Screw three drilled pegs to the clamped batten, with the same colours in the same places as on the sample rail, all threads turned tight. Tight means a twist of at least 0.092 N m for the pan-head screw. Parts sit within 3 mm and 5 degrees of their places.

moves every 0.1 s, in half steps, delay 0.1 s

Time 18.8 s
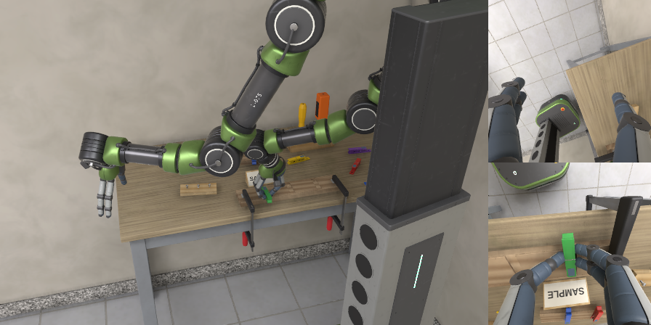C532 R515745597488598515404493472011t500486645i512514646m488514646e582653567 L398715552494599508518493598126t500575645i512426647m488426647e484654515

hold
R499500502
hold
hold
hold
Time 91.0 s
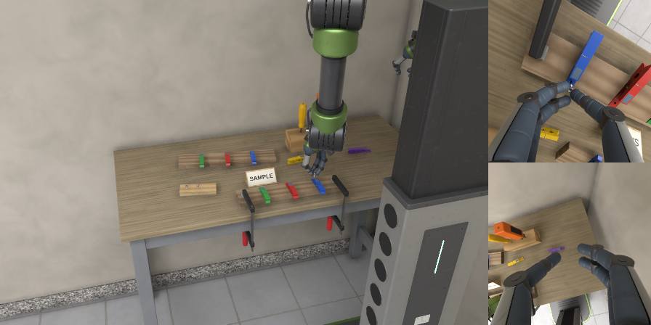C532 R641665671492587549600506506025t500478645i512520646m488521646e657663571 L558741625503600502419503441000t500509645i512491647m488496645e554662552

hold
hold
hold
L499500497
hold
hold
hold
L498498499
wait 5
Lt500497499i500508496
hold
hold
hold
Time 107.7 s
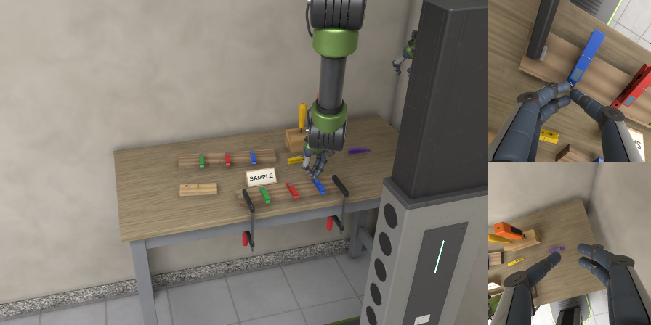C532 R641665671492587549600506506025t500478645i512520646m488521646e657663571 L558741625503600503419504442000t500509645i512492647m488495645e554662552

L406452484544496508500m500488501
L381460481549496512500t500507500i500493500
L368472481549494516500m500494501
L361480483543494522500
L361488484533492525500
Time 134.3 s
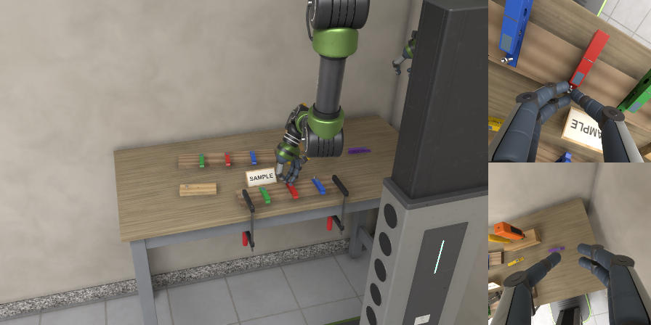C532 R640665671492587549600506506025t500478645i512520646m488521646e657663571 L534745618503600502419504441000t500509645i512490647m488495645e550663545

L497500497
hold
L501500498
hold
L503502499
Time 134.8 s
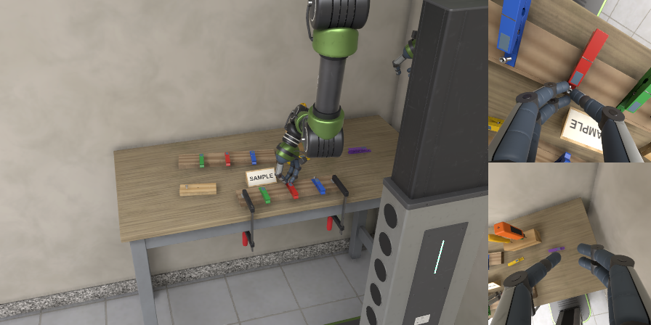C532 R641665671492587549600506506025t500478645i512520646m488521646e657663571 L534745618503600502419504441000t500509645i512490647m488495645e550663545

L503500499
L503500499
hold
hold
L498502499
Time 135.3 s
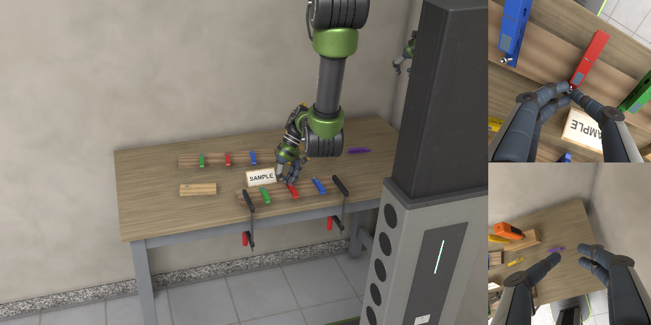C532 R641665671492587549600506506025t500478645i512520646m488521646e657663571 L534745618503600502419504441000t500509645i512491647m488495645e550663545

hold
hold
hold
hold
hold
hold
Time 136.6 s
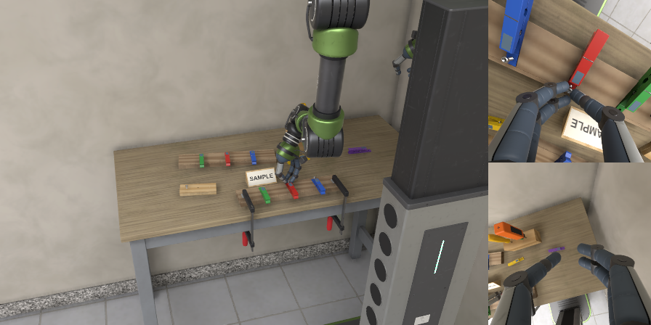C532 R641665671492587549600506506025t500478645i512520646m488521646e657663571 L534745618503600502419504441000t500509645i512491647m488495645e550663545

hold
hold
hold
L499498497
L499496497
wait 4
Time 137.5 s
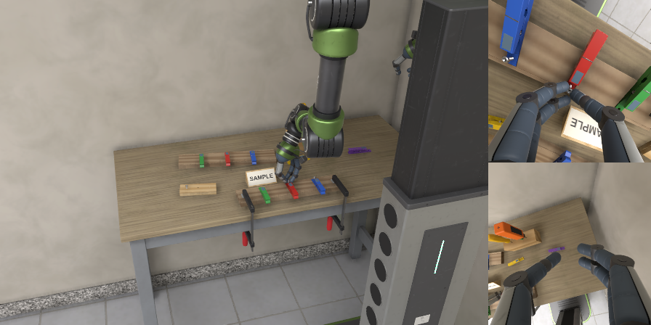C532 R641665671492587549600506506025t500478645i512520646m488521646e657663571 L534744618503600502419504441000t500509645i512491647m488495645e550663545

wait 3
L501500498
L501502498
L499502497
L499502497
L497502497
L499502497
L501502498
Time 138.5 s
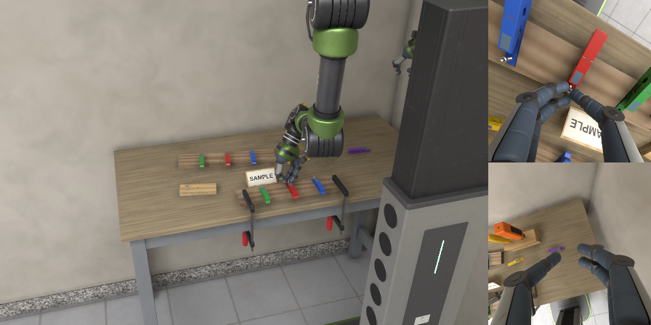C532 R641665671492587549600506506025t500478645i512520646m488521646e657663571 L534745618503600502419504441000t500509645i512491647m488495645e550663545

L503502499
L504500500
L504500500
L504500500
hold
L503500499i500504499
L501500498
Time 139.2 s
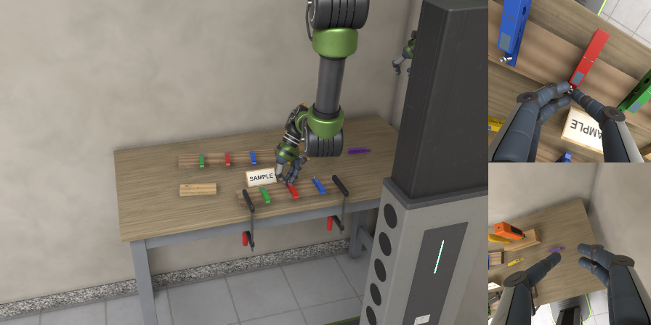C532 R640665671492587549600506506025t500478645i512520646m488521646e657663571 L534745618503600502419503441000t500510646i512492646m488495645e550663545

L499500497
L497500497
L499500497
Lm500499500
L501500498
L503500499
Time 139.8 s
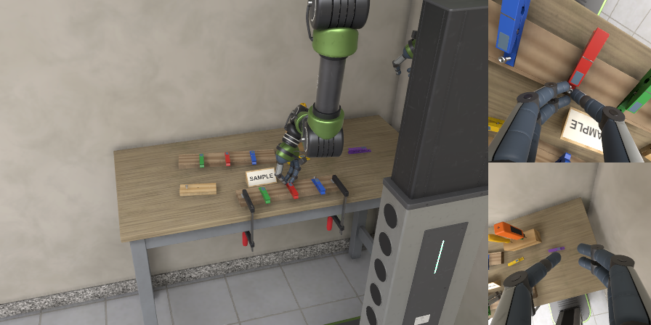C532 R641665671492587549600506506025t500478645i512520646m488521646e657663571 L534746618503600502419504441000t500510645i512491647m488494645e550663545

hold
hold
Lt500495498m500501500
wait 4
L503496499
L503492499
hold
hold
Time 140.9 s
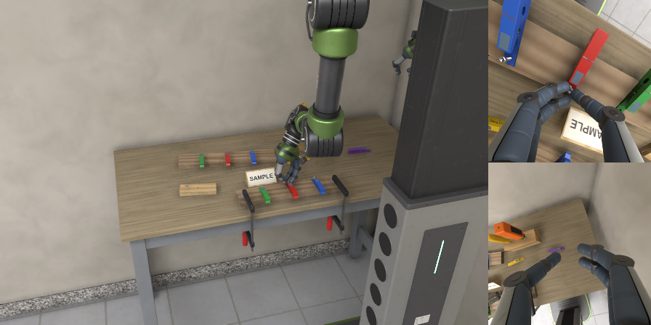C532 R640665671492587549600506506025t500478645i512520646m488521646e657663571 L534745618503600502419503441000t500510645i512491647m488495645e550663545

hold
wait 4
L501478498t500497499i500502499
L496460499504502501500t500501500i500501500
L474444497517504506500t500502500i500498500m500498500
L445442492532506512500t500509500i500491500m500491500
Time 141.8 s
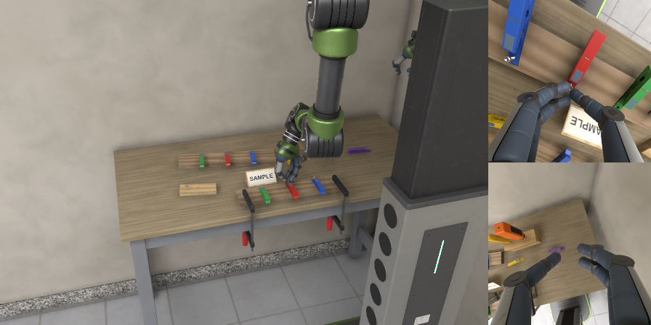C532 R640665671492587549600506506025t500478645i512520646m488521646e657663571 L534742618503600502419504441000t500508645i512492646m488495645e550663544

L412448489544508520500t500509500i500490500m500489501
L389458489548512531500m500490501
L374472489544512538500i500496500
L367482491534514540500
L366490493522514538500
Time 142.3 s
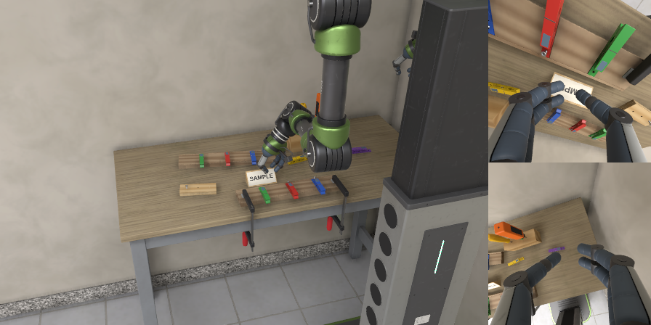C532 R641665671492587549600506506025t500478645i512520646m488521646e657663571 L516733617489595530415506448017t500518645i512483647m488484646e552663526

L365496495512514536500m500499500
L364502494499514532500
L363506496489514524500
L361508495478514513500
L358512496471514502500
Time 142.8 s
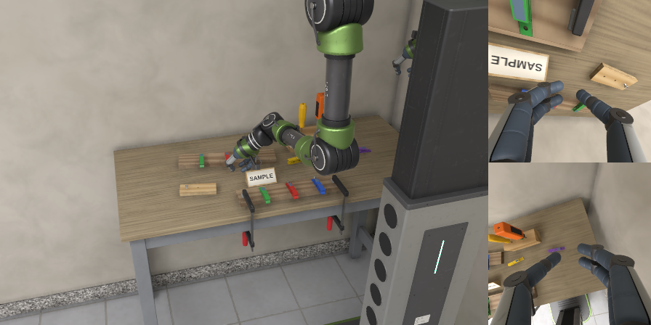C532 R641665671492587549600506506025t500478645i512520646m488521646e657663571 L487732617472588538410489458019t500519645i512482647m488483646e554663527

L358514498464514489500
L358518498459514478500
L366520499458514469500
L379522498462514465500
L403522498468512465500
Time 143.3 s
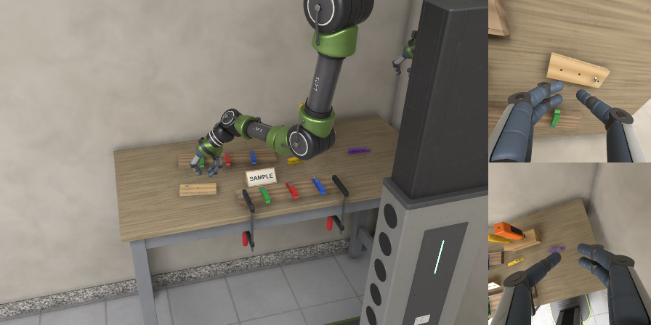C532 R640665671492587549600506506025t500478645i512520646m488521646e657663571 L458736616483597518405489471019t500519645i512482647m488483646e539662548

L426520498473508469500
L458512497482506479500
L482504497
hold
hold
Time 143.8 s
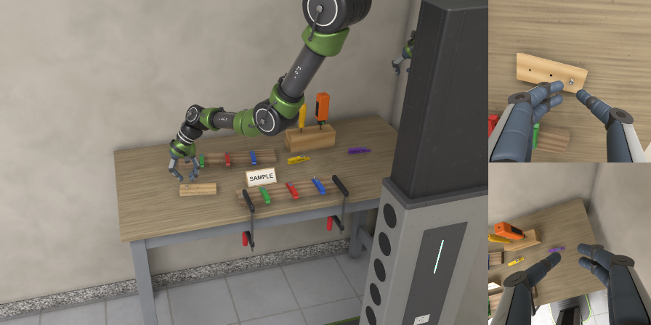C532 R640665671492587549600506506025t500478645i512520646m488521646e657663571 L444740616504600501403504478019t500519645i512482647m488483646e519653564

hold
hold
hold
hold
L501498498
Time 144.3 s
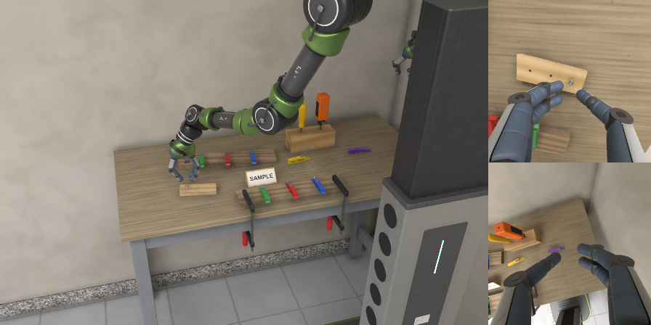C532 R640665671492587549600506506025t500478645i512520646m488521646e657663571 L444740616504600500403504478019t500519645i512482647m488483646e518653564

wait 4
L503496499
hold
hold
hold
L501514498
L501528498502500501500
L501532498
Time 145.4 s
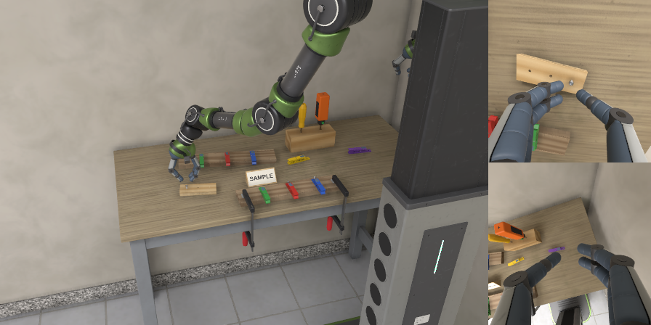C532 R640665671492587549600506506025t500478645i512520646m488521646e657663571 L444741616504600500403504478019t500519645i512482647m488483646e518653565

L501528498
L500522500
L500518500
hold
hold
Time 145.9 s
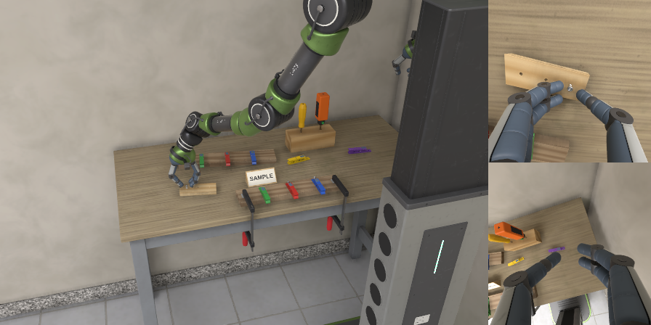C532 R640665671492587549600506506025t500478645i512520646m488521646e657663571 L444747616504600501403504478019t500519645i512482647m488483646e516651567

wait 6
Lt500500501
L501498496
hold
hold
hold
L501502496
hold
hold
Lt500501500
hold
hold
Lt500495500i500505500m500504500
hold
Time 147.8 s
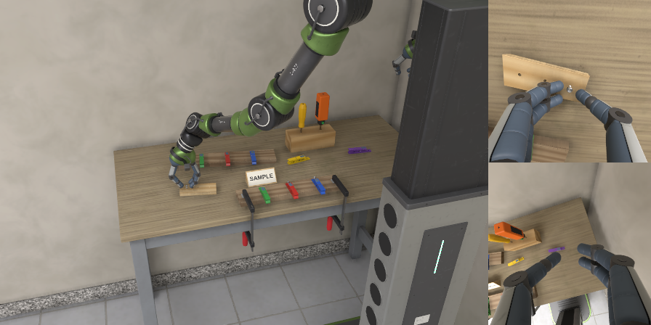C532 R640665671492587549600506506025t500478645i512520646m488521646e657663571 L443747616503600501403503478018t500518645i512482647m488483646e515651567

Lt500495500i500505500m500504500
Lt500495500i500505500m500504500
Lt500495500i500505500m500504500
Lt500495500i500505500m500504500
Lt500495500i500505500m500505500
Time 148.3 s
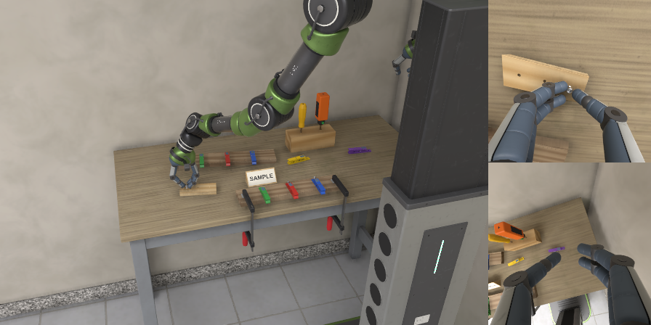C532 R640665671492587549600506506025t500478645i512520646m488521646e657663571 L443747615503600501403503478005t500512646i512489647m488488646e515651567

Lt500500499i500501500m500505500
Lt500501500i500500499m500505500
Lt500498499i500504499m500500499
Lt500494498i500506498m500501499
Lt500493498m500501499
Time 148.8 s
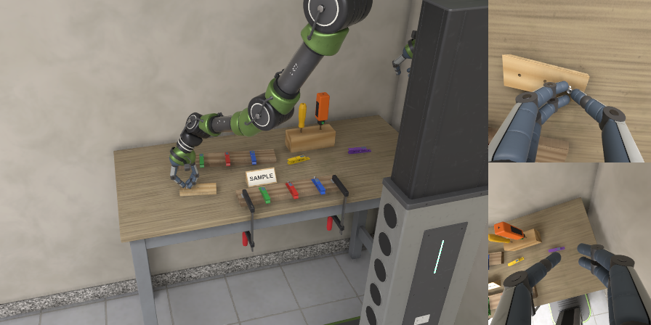C532 R640665671492587549600506506025t500478645i512520646m488521646e657663571 L443747616503600501403503478001t500510645i512490647m488494646e515651567

hold
Li500506498
hold
hold
L503484499
L505466498500498500500
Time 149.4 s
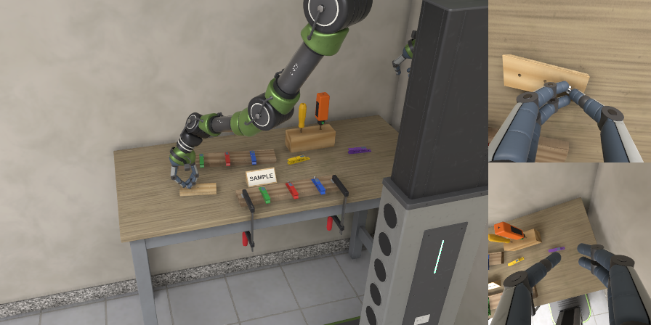C532 R640665671492587549600506506025t500478645i512520646m488521646e657663571 L443747616503600501403504478000t500508645i512490647m488495645e515651567

L520448499500496500500
L540438496500492500500t500498499m500499500
L569438494500488500500i500506498
L595442493500486500500
L614450493500482500500
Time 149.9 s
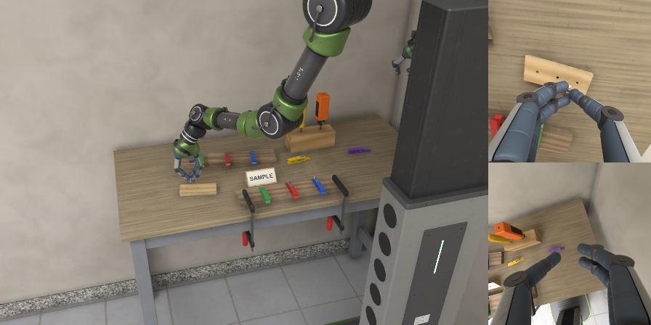C532 R640665671492587549600506506025t500478645i512520646m488521646e657663571 L449738615503600501404503474000t500508645i512490648m488494645e523656561

L624460493500480500500
L629472492500476500500t500496499i500507497
L629482491498476499500m500501500
L632490489499476497500
L632498489499476497500t500496498
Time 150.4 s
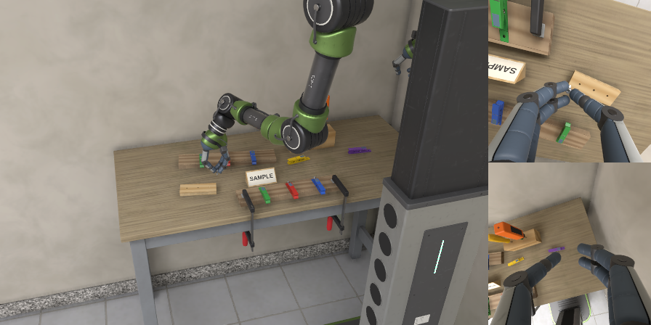C532 R640665671492587549600506506025t500478645i512520646m488521646e657663571 L474730614502600502408503460000t500508645i512490647m488494645e539661551

L631510491501476498500
L627520492501478498500
L617536490500480500500
L599548492500484500500
L569552494499488497500
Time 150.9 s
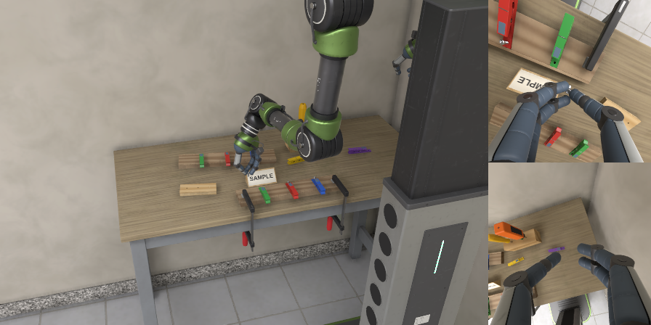C532 R640665671492587549600506506025t500478645i512520646m488521646e657663571 L501733612502600502416503445000t500508645i512490647m488495645e547663542

L538546495t500497499
L516530497m500499500
Lt500498500i500506498
hold
hold
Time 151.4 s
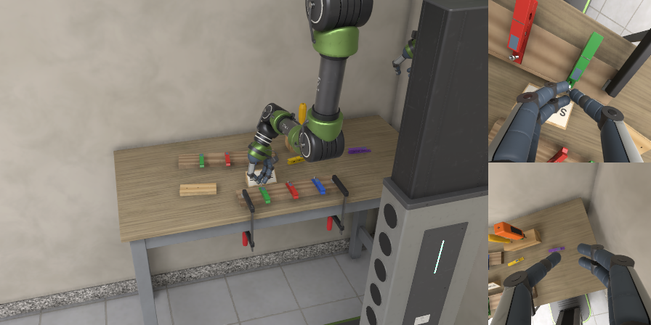C532 R640665671492587549600506506025t500478645i512520646m488521646e657663571 L510741612503600502419503441000t500508645i512490647m488494645e548663541

hold
hold
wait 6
L498500499
hold
hold
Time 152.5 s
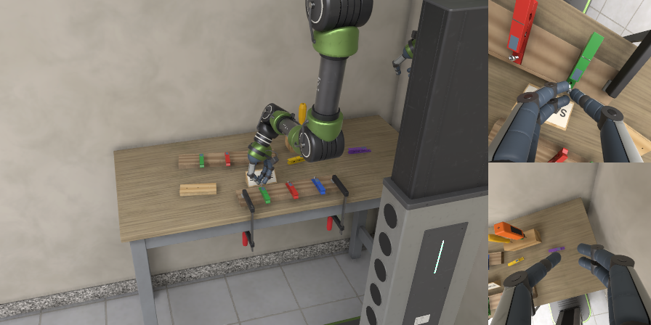C532 R640665671492587549600506506025t500478645i512520646m488521646e657663571 L510741612503600502419504441000t500509646i512491647m488494645e548663542

hold
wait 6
L502506494502500501500
L503510493
L503510493
hold
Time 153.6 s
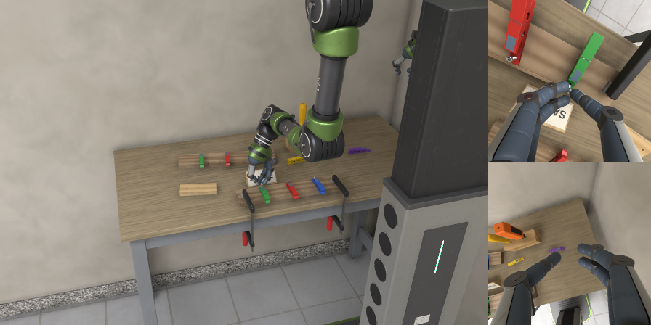C532 R640665671492587549600506506025t500478645i512520646m488521646e657663571 L510742611503600502419504441000t500509646i512491647m488494645e548663541

hold
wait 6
L499502497
L499504497
L499506497
L499506497
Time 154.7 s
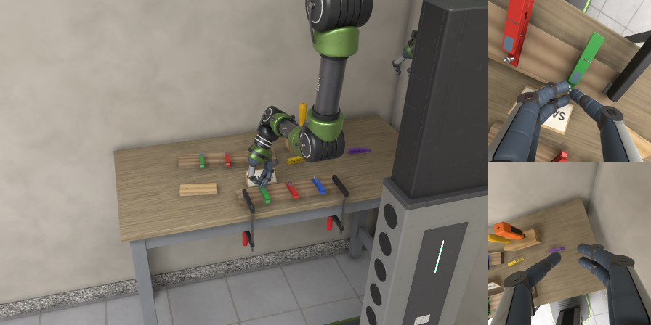C532 R640665671492587549600506506025t500478645i512520646m488521646e657663571 L510743611503600502419504441000t500509646i512491647m488494645e548663541

Lt500496498i500505498
hold
hold
hold
hold
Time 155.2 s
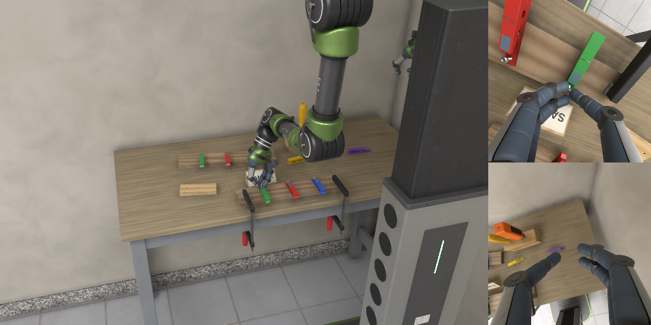C532 R640665671492587549600506506025t500478645i512520646m488521646e657663571 L509744611503600502419504441000t500508645i512490648m488494645e548663541

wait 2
L501494498
L501486498
L503480499
L503478499
L502482501
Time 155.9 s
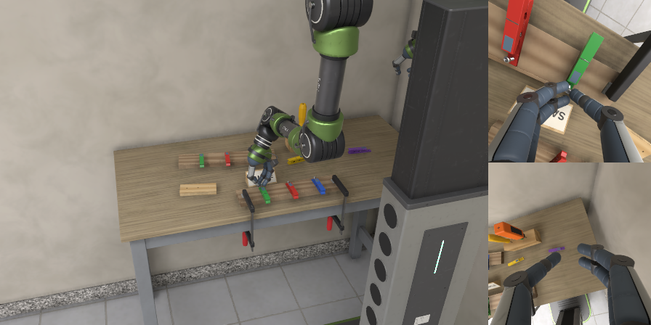C532 R640665671492587549600506506025t500478645i512520646m488521646e657663571 L510742611503600502419504441000t500508645i512490648m488494645e548663541

hold
hold
hold
hold
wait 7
L499506497499502502500
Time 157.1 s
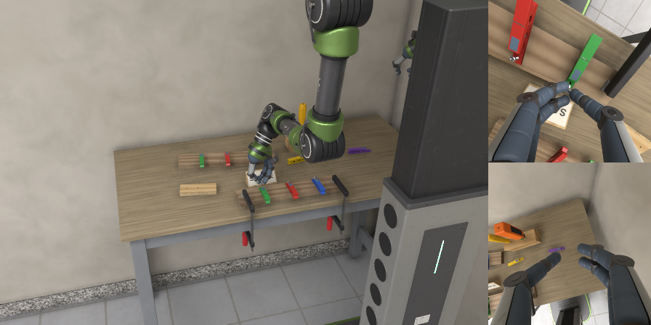C532 R640665671492587549600506506025t500478645i512520646m488521646e657663571 L510740611503600502419504441000t500508645i512490648m488494645e548663540

L500512496
L500514496
L499512497
hold
hold
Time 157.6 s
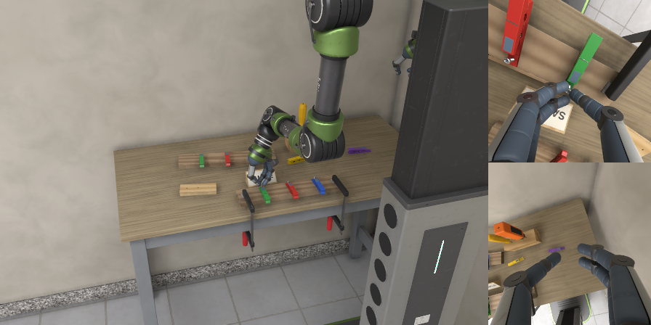C532 R640665671492587549600506506025t500478645i512520646m488521646e657663571 L510743611502600502419503442000t500508645i512490648m488494645e548663541

L501500498
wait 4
L501502496
L501504496
L501506496
L501506498
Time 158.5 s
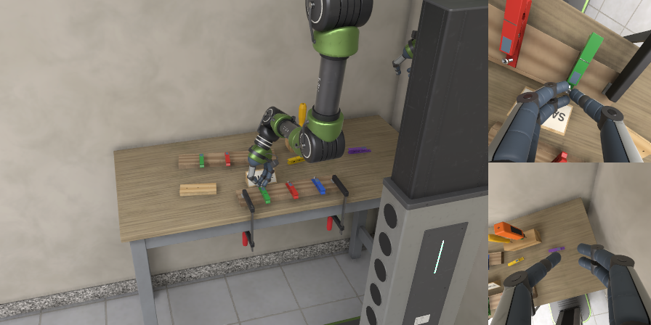C532 R640665671492587549600506506025t500478645i512520646m488521646e657663571 L510743611502600502419503442000t500508645i512490648m488494645e548663541

hold
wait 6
L501500498
L503502499
L502504501
hold
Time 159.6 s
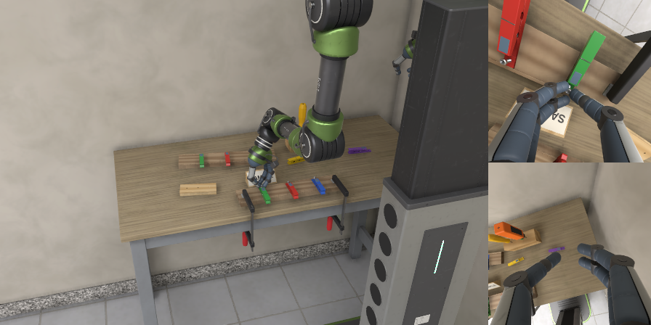C532 R640665671492587549600506506025t500478645i512520646m488521646e657663571 L510744611502600502419503442000t500508645i512490648m488494645e548663541

L500502500
L499500497
L497500497
L497500497
hold
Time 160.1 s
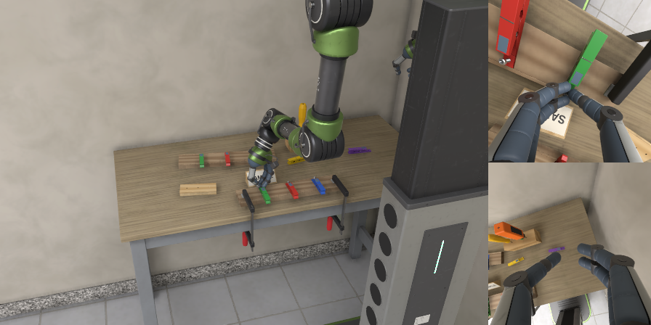C532 R640665671492587549600506506025t500478645i512520646m488521646e657663571 L510745611502600502419503442000t500506645i512494646m488494645e548663541

L499502497
L501502498
hold
L503500499
L504500500
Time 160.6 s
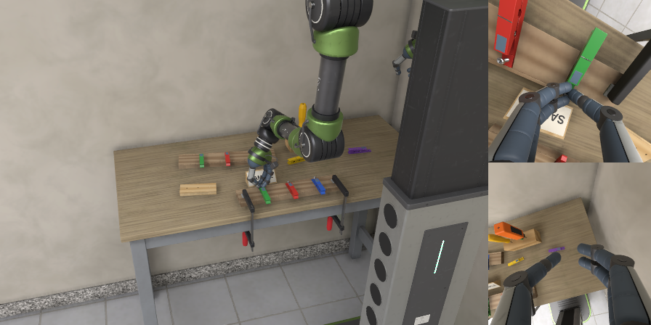C532 R640665671492587549600506506025t500478645i512520646m488521646e657663571 L509745611502600502419503442000t500506644i512495646m488493646e548663542

hold
hold
L499500497
hold
Lm500501500
